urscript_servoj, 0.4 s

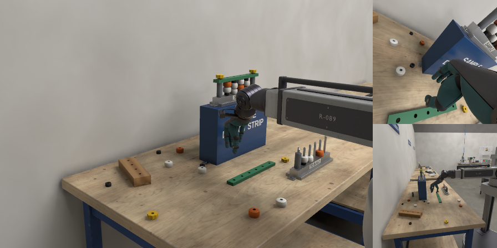R joints 33 88 37 -15 -54 25, 560 -363 102, 0 -1 -100, 60 -80 0, 44, tips 15 18 122, 21 77 124, 4 77 123, -12 77 119, -27 79 107. Torso joints 670. Base. Camera 209 807 526, 39 -88 -27, -91 -41 0
servoj([0.5773, 1.5369, 0.037, -0.2645, -0.9374, 0.4372])
rq_move(134)
set_thumb([0.015, 0.018, 0.122])
set_index([0.021, 0.077, 0.124])
set_middle([0.004, 0.077, 0.123])
set_ring([-0.012, 0.077, 0.119])
set_little([-0.027, 0.079, 0.107])
set_torso([0.670])
set_base([0.000, 0.000, 0.0000])

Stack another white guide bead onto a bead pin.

servoj([0.4061, 1.4910, 0.102, -0.5014, -1.0404, 0.9126])
rq_move(133)
set_index([0.021, 0.077, 0.123])
set_ring([-0.012, 0.078, 0.119])
set_base([0.000, 0.000, 0.0002])
